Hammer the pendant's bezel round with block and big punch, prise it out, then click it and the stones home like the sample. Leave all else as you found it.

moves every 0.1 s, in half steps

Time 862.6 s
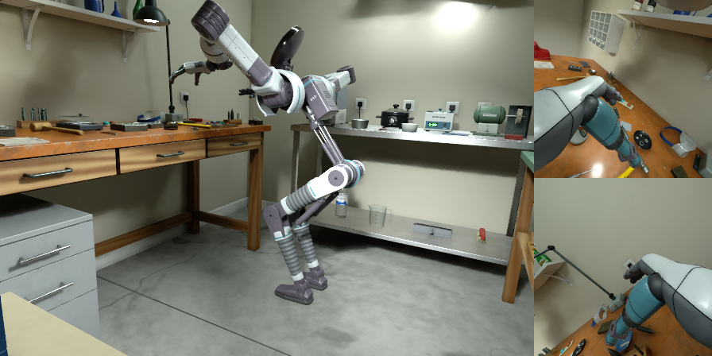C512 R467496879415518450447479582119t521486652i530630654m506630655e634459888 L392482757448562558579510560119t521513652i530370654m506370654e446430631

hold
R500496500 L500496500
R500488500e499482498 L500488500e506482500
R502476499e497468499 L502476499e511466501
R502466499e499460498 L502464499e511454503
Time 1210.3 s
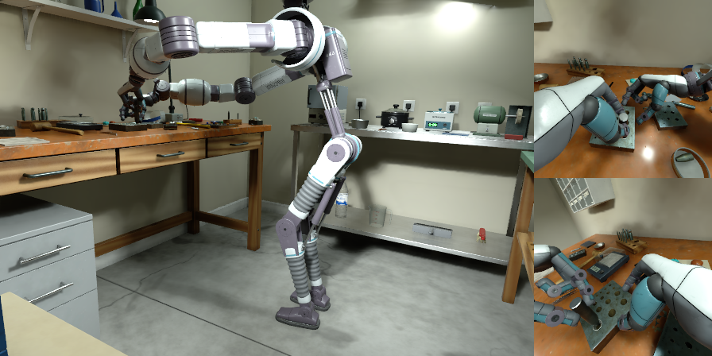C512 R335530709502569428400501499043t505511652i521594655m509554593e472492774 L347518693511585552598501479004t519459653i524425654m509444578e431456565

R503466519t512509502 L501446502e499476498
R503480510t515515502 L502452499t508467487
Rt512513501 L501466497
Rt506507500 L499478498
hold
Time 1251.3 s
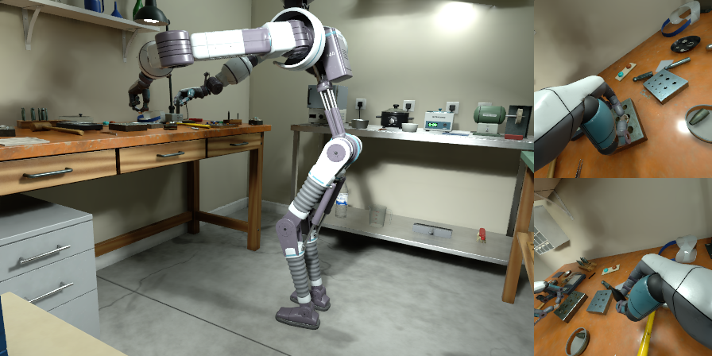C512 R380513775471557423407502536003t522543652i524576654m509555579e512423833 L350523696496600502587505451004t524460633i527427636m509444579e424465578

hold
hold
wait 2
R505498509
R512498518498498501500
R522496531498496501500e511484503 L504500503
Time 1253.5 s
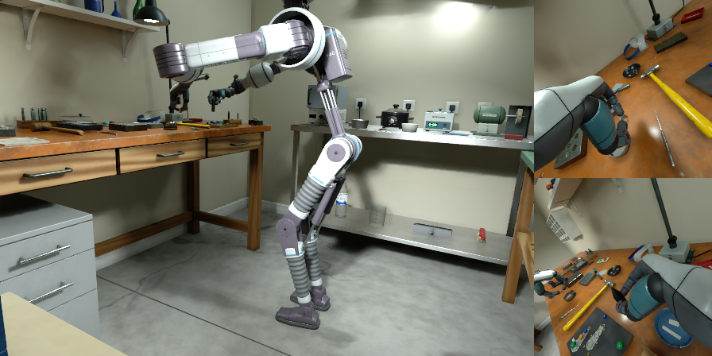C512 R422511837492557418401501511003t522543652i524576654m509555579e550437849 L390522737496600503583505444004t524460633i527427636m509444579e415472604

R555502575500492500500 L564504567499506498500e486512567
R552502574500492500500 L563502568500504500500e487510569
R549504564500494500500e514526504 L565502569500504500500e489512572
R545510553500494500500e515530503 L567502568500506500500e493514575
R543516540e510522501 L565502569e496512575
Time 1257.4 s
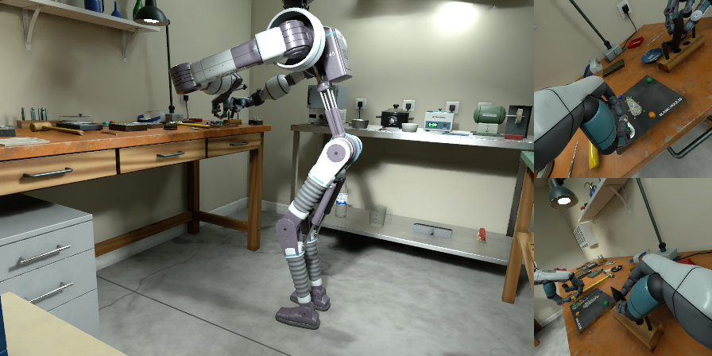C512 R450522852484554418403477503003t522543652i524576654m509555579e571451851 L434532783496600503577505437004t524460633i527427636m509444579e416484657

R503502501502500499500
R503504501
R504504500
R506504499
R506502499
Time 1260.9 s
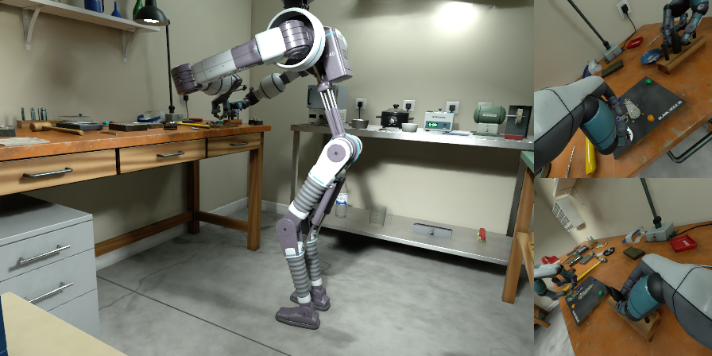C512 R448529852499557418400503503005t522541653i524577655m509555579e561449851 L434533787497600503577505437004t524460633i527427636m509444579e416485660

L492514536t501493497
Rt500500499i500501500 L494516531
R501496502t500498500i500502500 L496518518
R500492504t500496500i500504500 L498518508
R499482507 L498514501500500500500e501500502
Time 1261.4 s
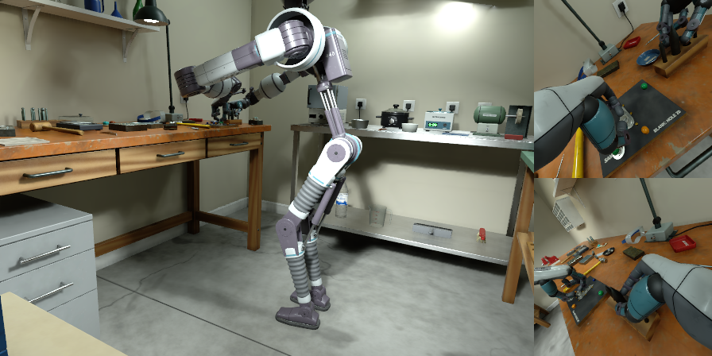C512 R448529853499557418400503503009t522538652i524580655m509555579e561449851 L432538794497600503577505437004t524460634i527427636m509444579e419487665

R501470511t500496500m500499506 L502512499
R501456518t500494501i499504500m500500507 L500512500
R501446522t500496501i499503500m500500507 L502516499
R506434531505502502500t500494501i499505500m500500507 L502518499t501492497i501507497
R513430541511504503500t500492500i499507500m500500503 L502524499t502491496i502509496
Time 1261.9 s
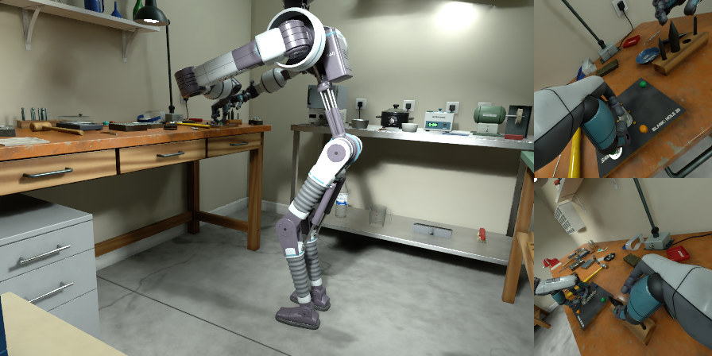C512 R448516858498558419400503504019t522531653i523586655m509555588e564444851 L432540794496600503577505437004t524460633i527427635m509444579e419488665

R525430550519506506500t500490500i499510500m500500503 L502526499t502490496i502510495
R534434557525506509500t500489500i499511500m500500503 L502526499t502488495i502511495
R538436561528508510500t499489500i499511500 Lt502487495i502512495
R537440559528508510500t500489500i500511500m500500502 Lt502485495i502514495
R529450548523506508500t500489500i500510500e548478496
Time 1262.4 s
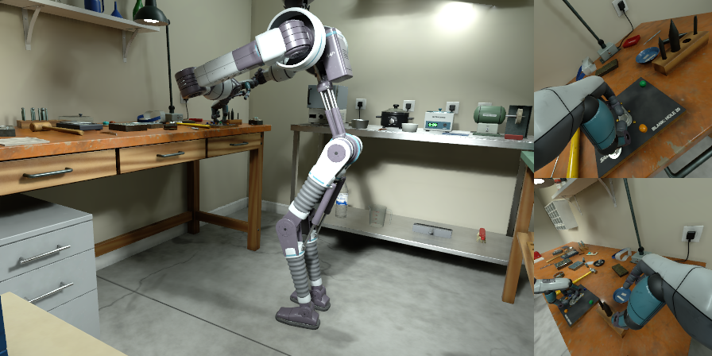C512 R457499873488575435401493510043t521515653i521603655m509555592e581436851 L432540794497600504577505437004t524460632i527427634m509444579e419489665

R518466533516504505500t500489500i500510500e530482497
R505482518t500489500i500510500e517494498
Rt500489500i500511500
R497502504t500489500i500511500
Rt500489500i500510499
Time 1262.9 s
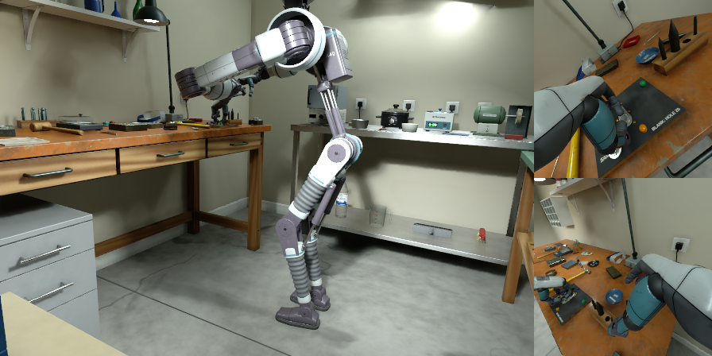C512 R460494878486579441401490511071t521497654i521621655m509555593e586435851 L432540794497600504577505437004t524460632i527427634m509444579e419489665

Rt500490498i500508498
Rt500493498
R495502503t500497499
R494502506
R494502506
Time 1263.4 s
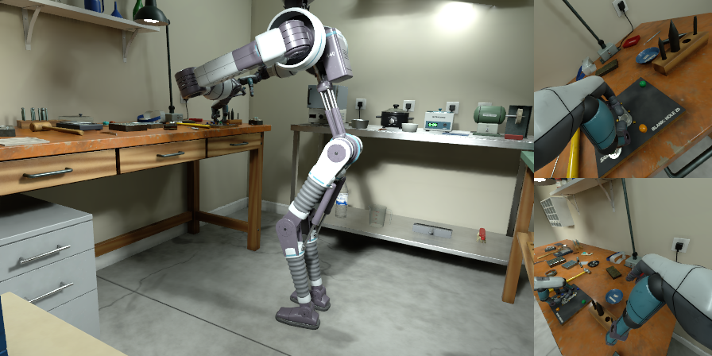C512 R460494878486579441401490511084t521487652i521627654m509555593e585434851 L432540794496600504577505437004t524460632i527427634m509444579e419489665

hold
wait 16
L500520500
L500516500t502489496i502511496
L500510500t501496499i501504499
L500504500t500501500i500499500
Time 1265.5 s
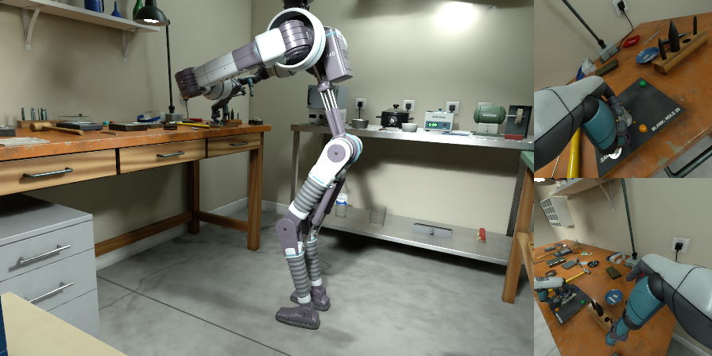C512 R459494878486579441401490511084t521486652i521627654m509555593e585434851 L432540794497600503577505437004t524460633i527427634m509444579e419489665

R498502501 L500502500
L500500500t500501500
L500496500t500502500i500498500
L500492500t500503500i499496500m500500501e496488502
L497484499t500502500i499496500m500501506
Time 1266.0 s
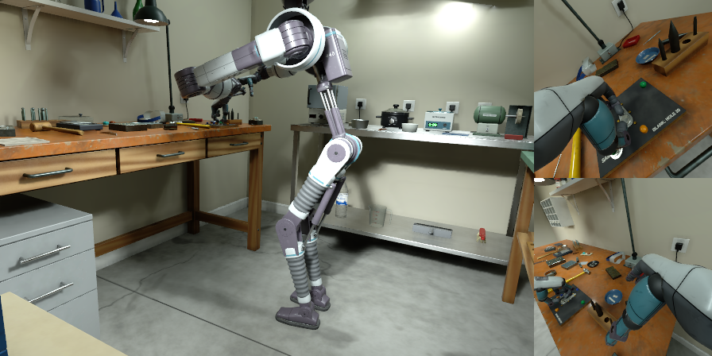C512 R459494878486579440401490511084t521486652i521627653m509555593e585434851 L432539794496600503577505437007t524462633i527424634m509444579e419487665

L491476500500502500500t500500501i499498501m500502509
L476476502500508500500i500499501m500502509
L458478503500514500500m500500507
L446488502499520498500m500500505
L442498502499524498500e486476474
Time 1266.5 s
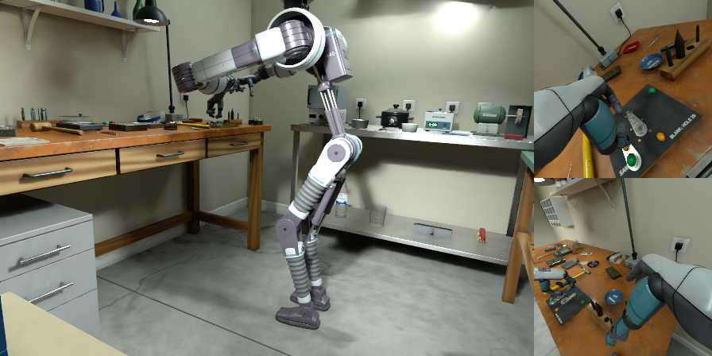C512 R459494878485579440401490511084t521486652i521627654m509555593e585434851 L424533794497600503571504429008t524462634i526422635m509446591e416482662

L454502503500520500500
L469500501501514502500
L487502501
L498500501502502499500
hold
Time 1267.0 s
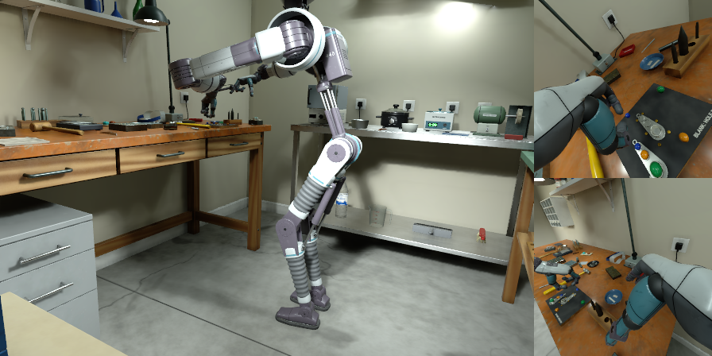C512 R459494878486579440401490511084t521486652i521627654m509555593e585434851 L417533795497600503562504422008t524462634i526422635m509446592e414480658

hold
hold
L500502500
hold
L500502500
hold
hold
hold
hold
L500502500
hold
L500502500
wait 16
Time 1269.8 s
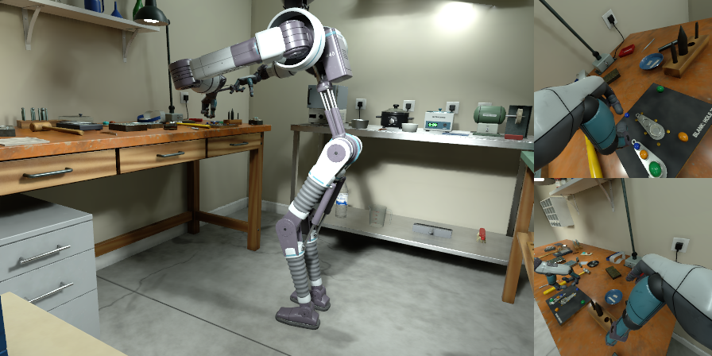C512 R459494878486579440401490511084t521486652i521627654m509555593e585434851 L417533795497600503562504422008t524462634i526422635m509446592e414480658

L495508507
L488516516
L486522524
L484526525
L488526516
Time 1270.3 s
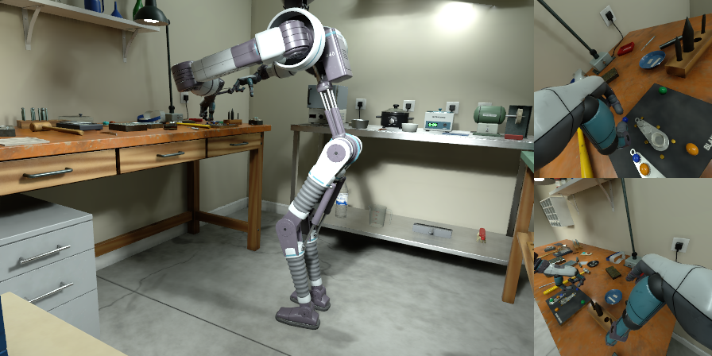C512 R459494878486579440401490511084t521486652i521627654m509555593e585434851 L414538799497600503562504422008t524462634i526422635m509446592e416482662

L495522507500500500500t501498500i500502500
L498512501t500495500i500505500
L500506500t500495500
Li501505500
L500502500t500497500i500505500
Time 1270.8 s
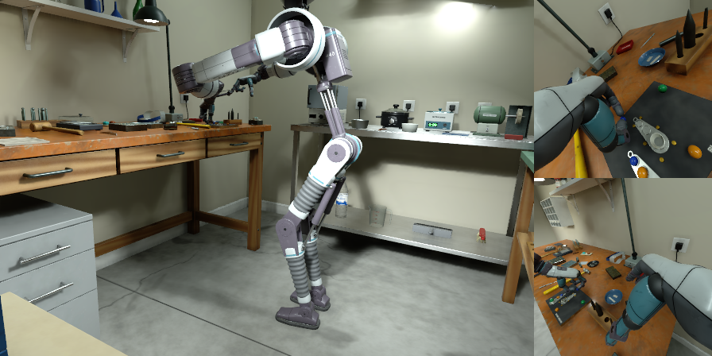C512 R459494878486579440401490511084t521486652i521627653m509555593e585434851 L413541800497600503562504422000t524457634i527428635m509446592e417484663

Lt500497500i500505500
Lt500496500i500505500
Lt500500499i500501499
Lt501497497i501503497m500500498
Li501504497m500500497
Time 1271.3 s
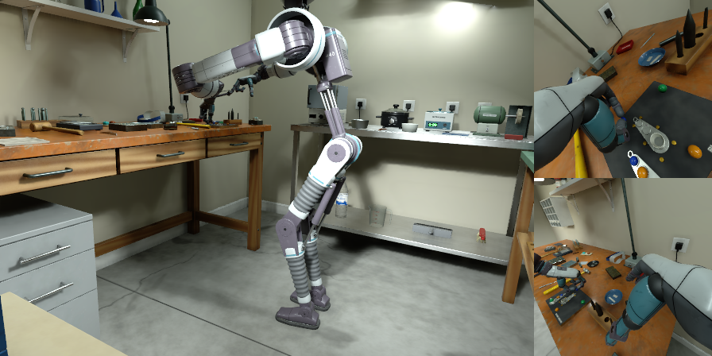C512 R459494878486579440401490511084t521486652i521627654m509555593e585434851 L413541800497600503562504422000t524456633i527430635m509446591e417484663

Lt501495498i501505498m500500496
Lt501494498i501506498m500500496
Lm500500496
Lt501493497i501506497m500500496
hold
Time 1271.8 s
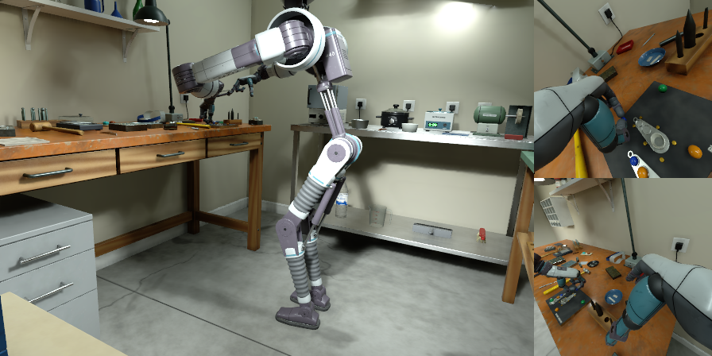C512 R459494878486579440401490511084t521486652i521627653m509555593e585434851 L413541800497600503562504422000t524456634i527430636m509446584e417484663

Lt501492496i501508496m500500497
hold
Lm500499497
L500496500t501494498i501505498m500499497
L502490499t501495498i501504498e496488500
L503478496
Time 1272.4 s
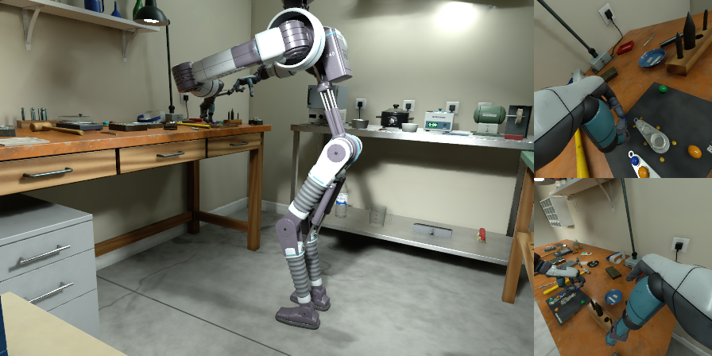C512 R459494878486579440401490511084t521486652i521627653m509555593e585434851 L413539800497600503562504422000t524456634i527430636m509445580e416483663

L507470492
L512464484
L518466474
L523478467
L525490466i501505497
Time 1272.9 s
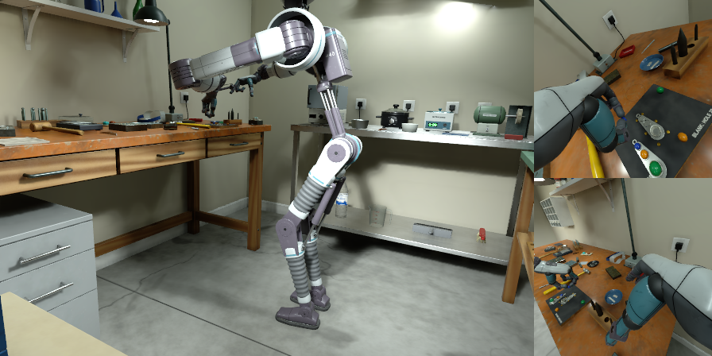C512 R459494878486579440401490511084t521486652i521627653m509555593e585434851 L418532793497600503562505422000t524456634i527430636m509445580e414480658

L521498472t501494497i501506497m500499499e495498475
L513500482e497496481
L507502492500500500500e498498492
hold
hold
